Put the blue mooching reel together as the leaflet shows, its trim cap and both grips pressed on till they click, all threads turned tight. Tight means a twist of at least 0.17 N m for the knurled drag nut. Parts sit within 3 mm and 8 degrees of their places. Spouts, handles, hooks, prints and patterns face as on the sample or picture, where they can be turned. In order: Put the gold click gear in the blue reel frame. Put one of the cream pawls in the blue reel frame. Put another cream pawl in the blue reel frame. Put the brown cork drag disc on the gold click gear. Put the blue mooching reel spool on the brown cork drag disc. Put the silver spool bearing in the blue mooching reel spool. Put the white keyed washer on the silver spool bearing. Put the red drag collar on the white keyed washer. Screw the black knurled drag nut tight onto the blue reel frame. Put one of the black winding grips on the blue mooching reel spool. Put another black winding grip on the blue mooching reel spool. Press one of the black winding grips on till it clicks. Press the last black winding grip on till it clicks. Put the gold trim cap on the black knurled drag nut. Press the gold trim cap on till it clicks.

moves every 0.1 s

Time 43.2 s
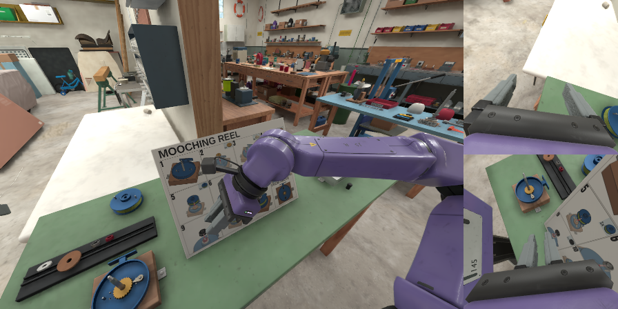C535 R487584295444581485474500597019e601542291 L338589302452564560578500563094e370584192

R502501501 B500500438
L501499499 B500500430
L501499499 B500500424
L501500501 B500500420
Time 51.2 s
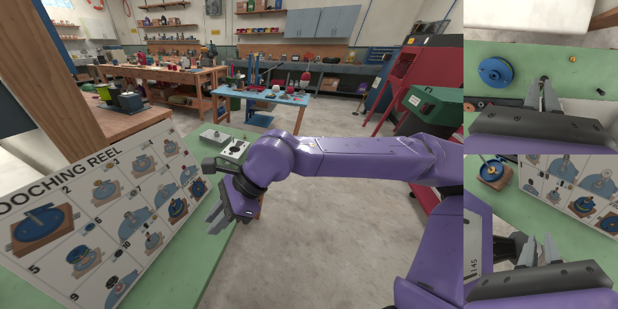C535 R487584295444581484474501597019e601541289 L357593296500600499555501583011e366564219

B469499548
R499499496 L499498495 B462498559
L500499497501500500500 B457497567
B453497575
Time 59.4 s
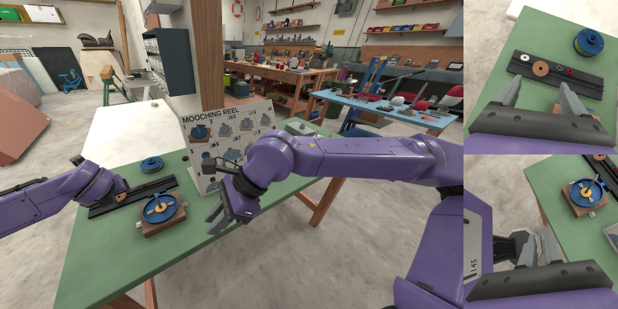C535 R487584295443581485474500597019e601542291 L401600332463576553582500557075e371557235

L483503510513531507500
L487506510511523505500
L491508509508516503500
L495508507504509501500
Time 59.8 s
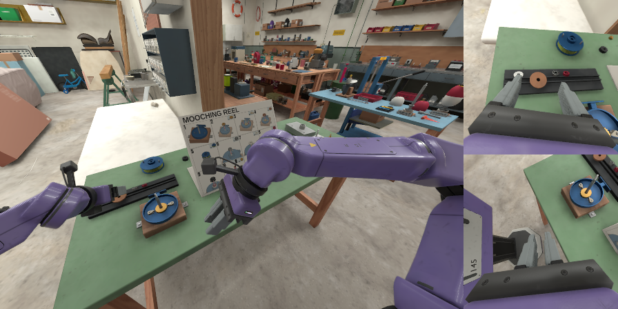C535 R487584295444581485474500597019e601542291 L396602336478566572596501529075e367567223

L497506505
hold
hold
hold
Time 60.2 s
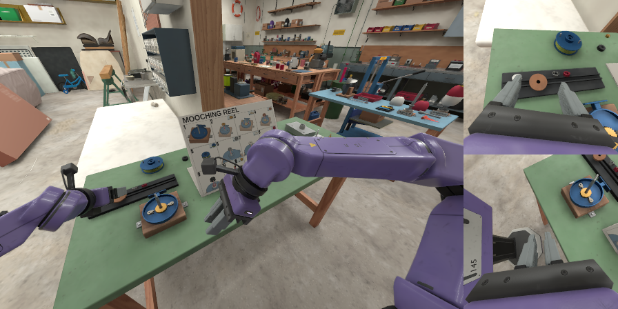C535 R487584295444581485474500597019e601542291 L395604337480565574597500526075e366568222

L500502502500502500485
L499506504501505500500
L497510508501509500500
L496513511500511500500
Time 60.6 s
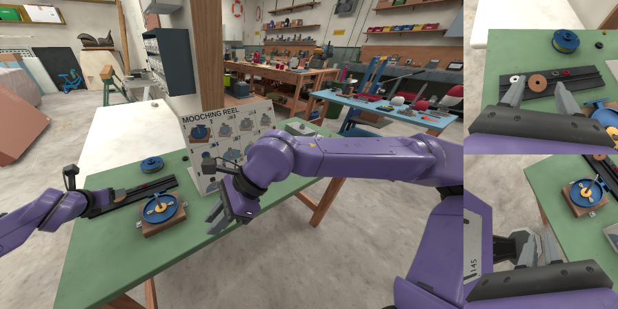C535 R487584295444581485474500597019e601542291 L394606339485564575598500519060e366569222

L495515513500513500500
L496516513500513500500
L496515512501511500500
L497513509500509500500
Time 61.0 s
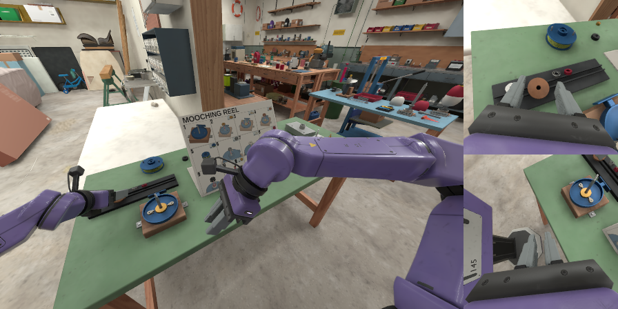C535 R487584295444581485474500597019e601542291 L393612343496564576600500505060e366570222

L498510507500506500500
L499508505
L500505504
L500503502
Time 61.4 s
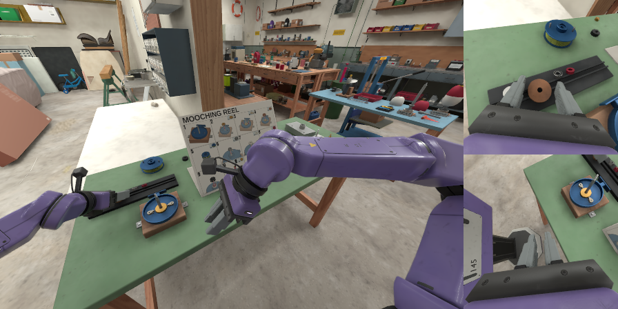C535 R487584295444581485474500597019e601542291 L392614345500565576600500500060e366570224

L500501501
hold
hold
L500500500500500500481
hold
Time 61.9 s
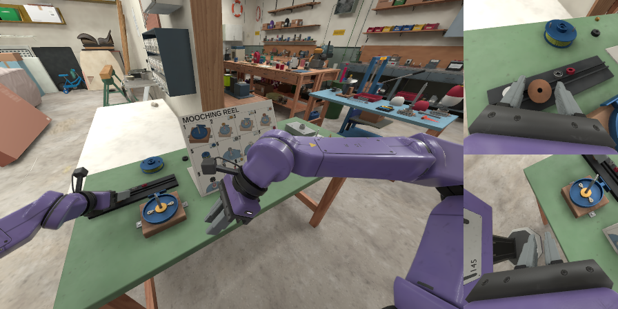C535 R487584295444581485474500597019e601542291 L392615345499564576600500500057e366570224

hold
hold
hold
L500499500500500500492
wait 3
L501493500
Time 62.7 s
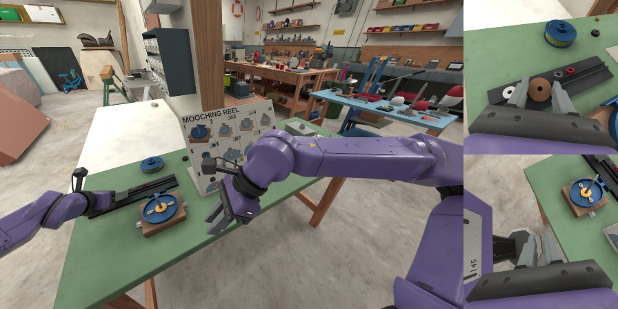C535 R487584295444581485474500597019e601542291 L392615345500565576600500500046e366570224

L502486499500501500500
L507475497500502500500
L514469493500505500500
L529465486500509500500
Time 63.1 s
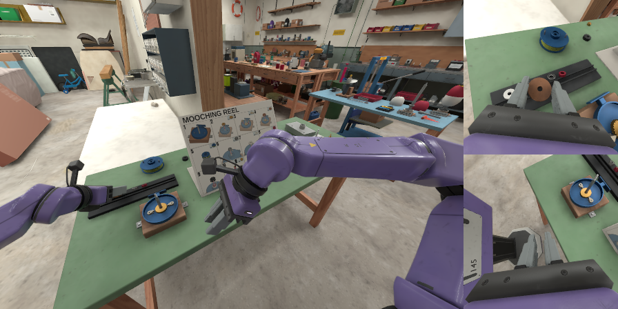C535 R487584295444581485474500597019e601542291 L395606344502564576600500497046e366569223

L543466479500513500500
L553469474500516500500
L557472472500517500500
L559475471499518499500
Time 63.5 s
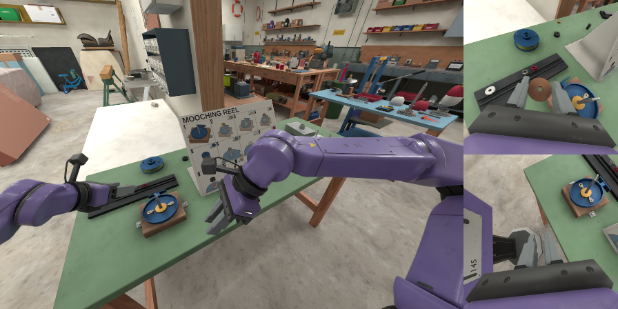C535 R487584295444581485474500597019e601542291 L413595335516564575598501479046e366567220

L558476472500518499500
L554480474499517499500e501497503
L548483477500515500500
L537491481500512500500
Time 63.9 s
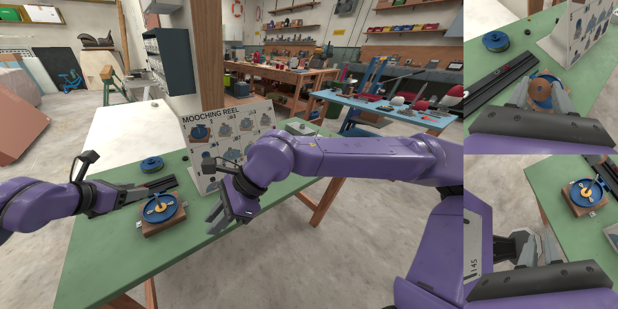C535 R487584295444581485474500597019e601542291 L431588326530565570592500460046e366566220

L526496487500509500500
L515501492
L507503497
hold
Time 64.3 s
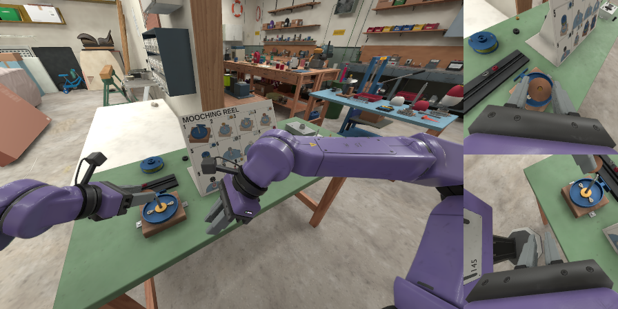C535 R487584295444581485474500597019e601542291 L437588323534565568589500455046e366565220

hold
hold
hold
L503501506
L505502512
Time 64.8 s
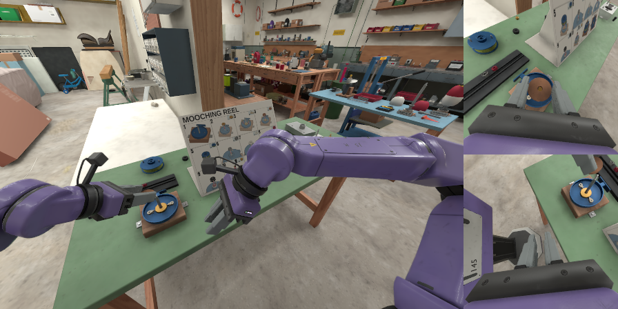C535 R487584295444581485474500597019e601542291 L437588323534565568589500455046e367565221

L507504516
L506505515
L505505510
L502505506
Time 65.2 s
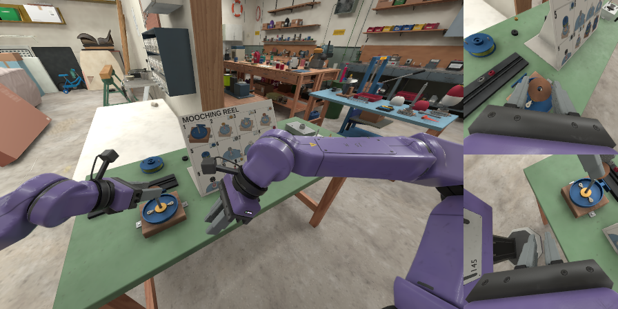C535 R487584295444581485474500597019e601542291 L439590329534565568589500455046e368563226

L501506503
L501509502
L501513501
L500518500
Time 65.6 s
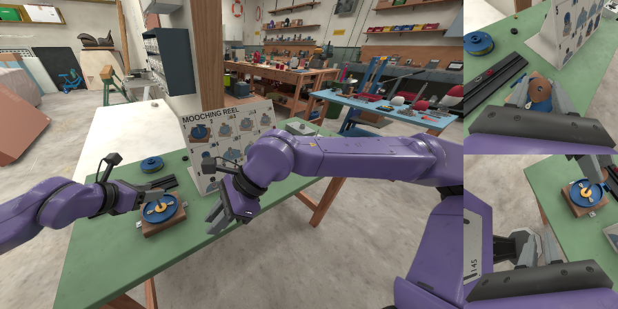C535 R487584295444581485474500597019e601542291 L440594329534565568589500455046e368563227

L499524499
L499530499
L500532499
L500529500
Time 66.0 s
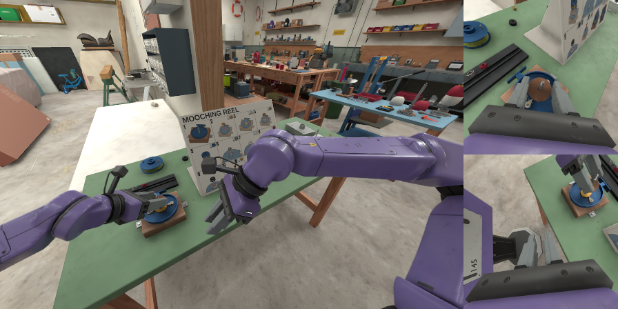C535 R487584295444581485474500597019e601542291 L439604329534565568589500455046e367566227

L500521500
L500514500
L500509500
L500506500
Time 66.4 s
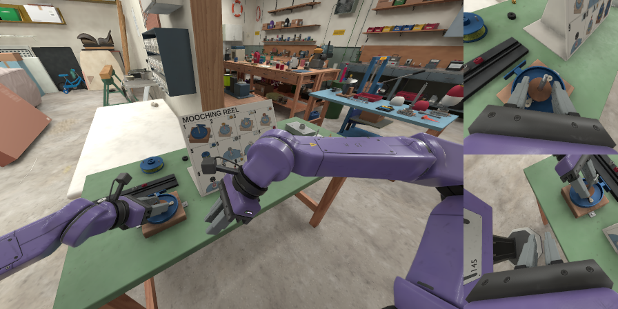C535 R487584295444581485474500597019e601542291 L439609329534565568589500455046e367567227

hold
hold
hold
L500500500500500500511
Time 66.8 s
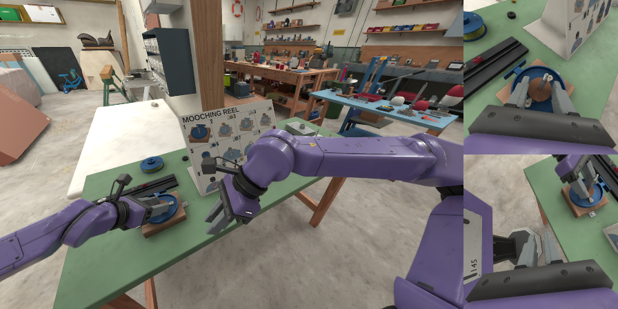C535 R487584295444581485474500597019e601542291 L439609329534565568589500455047e367568228

hold
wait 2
L500497499
L499490497
L500481499500498500500
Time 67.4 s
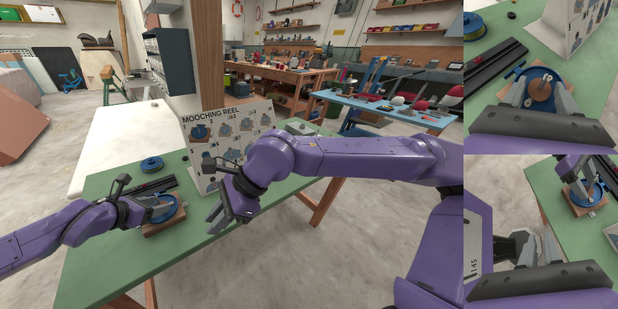C535 R487584295444581485474500597019e601542291 L439609329534565568589500455057e367568227

L502472506500495500500
L505469521501490500537
L508470540501483500500
L507474554501477499500
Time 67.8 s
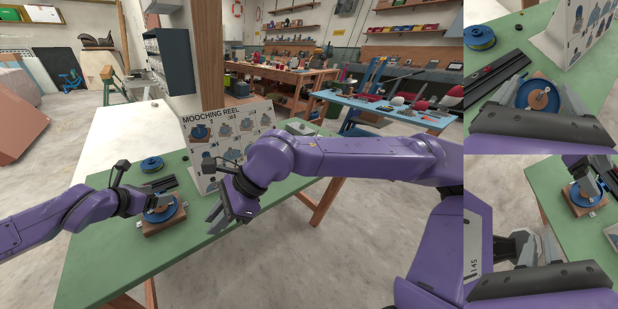C535 R487584295444581485474500597019e601542291 L440599335527564572594500465094e369562234

L502477562502472499500
L492480564503470500500
L482483563503468500500
L471487560503467501500e537487545
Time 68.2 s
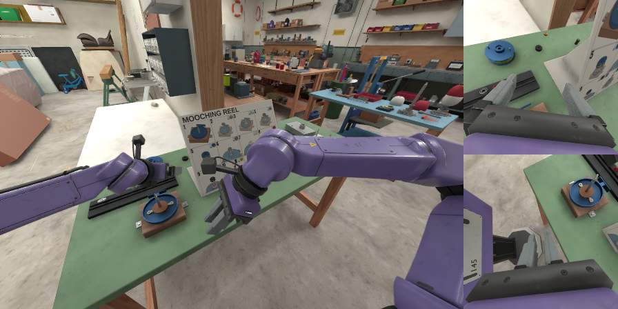C535 R487584295444581485474500597019e601542291 L439591357501563578600500498094e381552253

L461491555503466501500
L452498548503467501500
L445505541503469501500
L445514531502474501500
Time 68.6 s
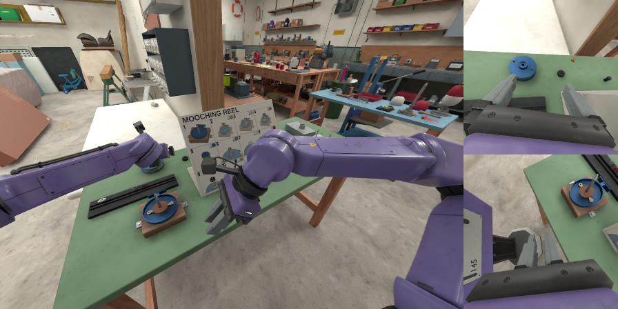C535 R487584295444581485475500597019e601542291 L426589373474561575594500533094e392551265

L451522523502480501500
L463526515501487501500
L476525510
L487520506500497501500
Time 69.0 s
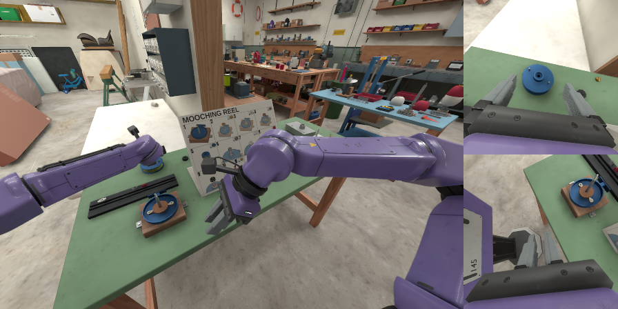C535 R487584295444581485474500597019e601542291 L410598381457560568584500554094e396555270

L494512504
L498506502
hold
hold
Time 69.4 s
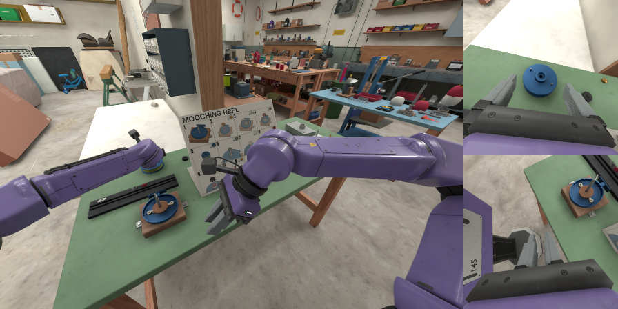C535 R487584295444581485474500597019e601542291 L409601383456559567584500555094e396557271

hold
L499495502500500499500
L499491504
L497495507
L496503509
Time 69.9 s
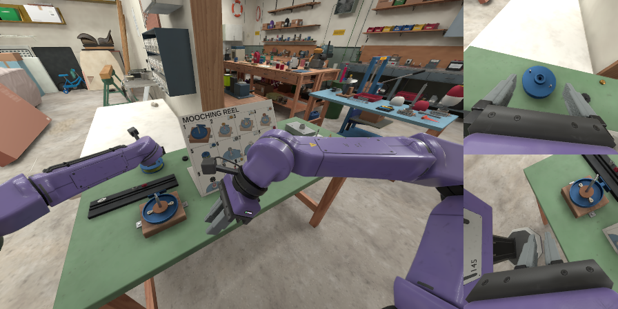C535 R487584295444581485474500597019e601542291 L408599384456559567584500555094e397556271

L495508507
L497507505
hold
hold
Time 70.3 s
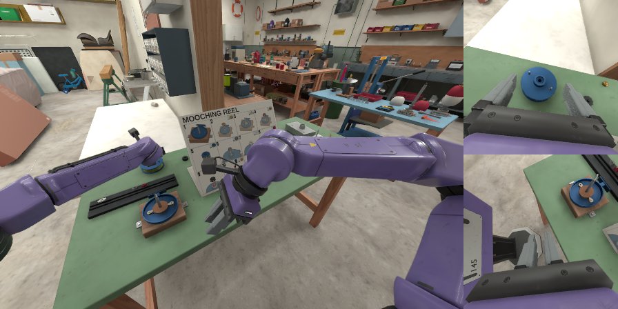C535 R487584295444581485474500597019e601542291 L407601386456560567584500555094e398558272

hold
hold
hold
L497504504500500500460
L494509508500500500460
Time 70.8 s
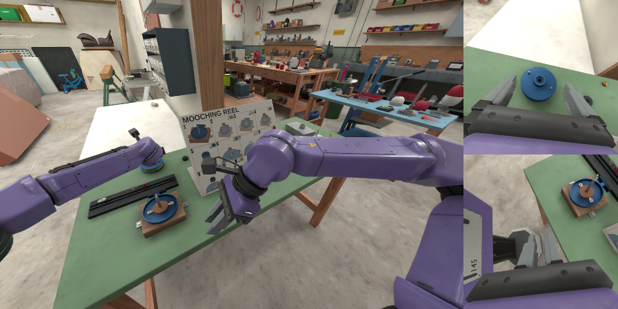C535 R487584295444581485474500597019e601542291 L407602386456559567584500555082e398558273

L490516514500500500460
L488521518
L488521518501500501500
L491518514
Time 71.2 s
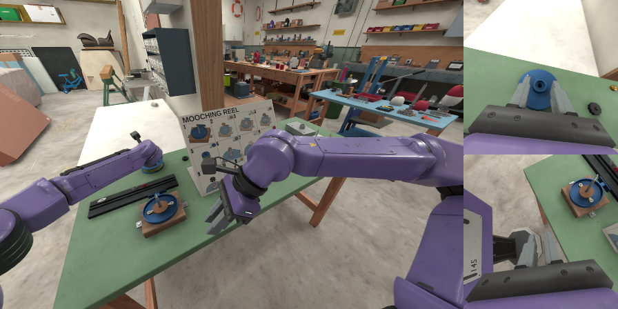C535 R487584295444581485474500597019e601542291 L403608392456560567584500555042e401563276

L494512509
L496508506
L498505504
hold
